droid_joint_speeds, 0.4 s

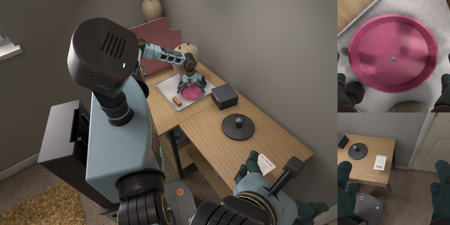R joints 5 82 56 136 -66 92 -66, 341 -261 530, 65 36 -67, 48 -88 -1, 112, tips 19 -66 131, 19 66 131, -19 66 131, -19 -66 131. L joints 0 81 -30 87 82 -60 -16, 356 528 32, -1 0 -100, -96 29 1, 112, tips 19 80 123, 19 -79 123, -19 -80 122, -19 80 123. Torso joints 735. Base. Camera 170 -363 934, 1 64 -77, 97 -19 -14

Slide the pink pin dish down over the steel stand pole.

[0.00, 0.00, 0.00, 0.00, 0.00, 0.00, 0.00, 0.00, 0.000, 0.000, 0.000, 0.000, 0.000, 0.000, 0.000, 0.000, 0.000, 0.000, 0.000, 0.000, 0.02, -0.07, -0.01, -0.05, -0.05, 0.00, -0.02, 0.00, 0.000, 0.000, 0.000, 0.000, 0.000, 0.000, 0.000, 0.000, 0.000, 0.000, 0.000, 0.000, 0.000, 0.000, 0.000, 0.000]
